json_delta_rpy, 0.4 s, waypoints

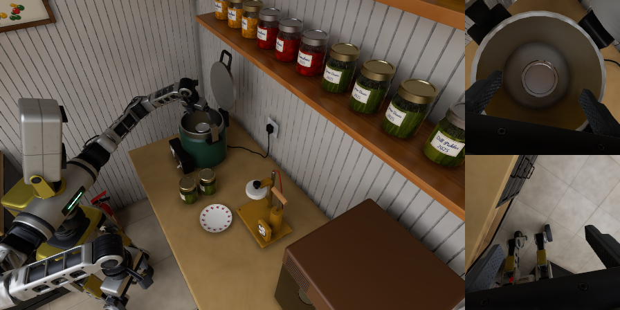R 477 -222 1213, 0 0 -100, 0 -100 0, 110. L 377 596 1185, 6 37 -93, 99 -17 0, 106. Camera 825 -435 2014, -19 68 -71, 97 26 -1

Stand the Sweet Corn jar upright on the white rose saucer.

{"left": {"position": {"x": 1.3, "y": 4.7, "z": -30.2}}}
